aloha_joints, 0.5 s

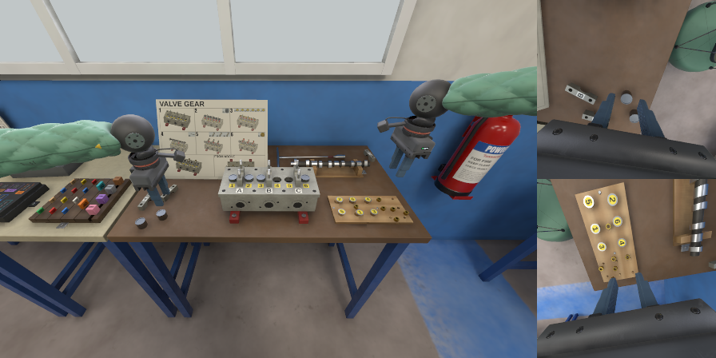R joints -40 120 35 119 106 -71 -47, 654 -392 152, 0 0 -100, 100 3 0, 32. L joints 98 68 -100 128 -89 86 -31, 596 320 91, 0 0 -100, -100 0 0, 40. Torso joints 561. Base. Head 0 39. Camera 146 0 531, 77 0 -64, 0 -100 0
[1.713, 1.190, -1.749, 2.233, -1.561, 1.497, -0.535, 0.36, -0.697, 2.096, 0.604, 2.069, 1.846, -1.245, -0.823, 0.29, 0.561, 0.000, 0.000, 0.000, 0.000, 0.682]

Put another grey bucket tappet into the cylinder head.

[1.667, 1.237, -1.760, 2.232, -1.611, 1.471, -0.578, 0.36, -0.704, 2.098, 0.602, 2.069, 1.841, -1.238, -0.821, 0.29, 0.566, 0.000, 0.000, 0.000, 0.000, 0.682]
